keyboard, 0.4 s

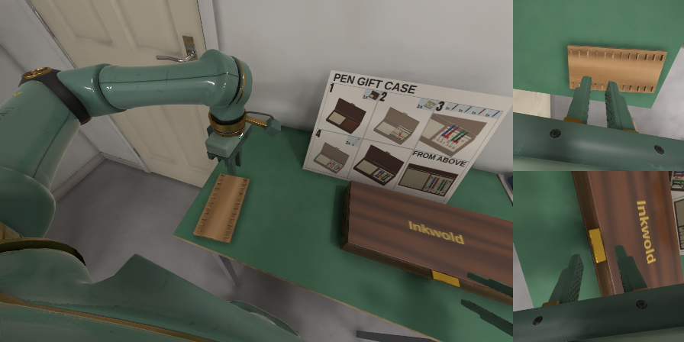R 405 415 39, -16 78 61, 29 -55 78, 40. L -53 358 295, 0 100 1, -39 1 -92, 19. Base. Head 23 52. Camera 508, 0 79 62, 100 0 0

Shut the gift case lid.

R> d12 r41 s14 k15 e1 j3
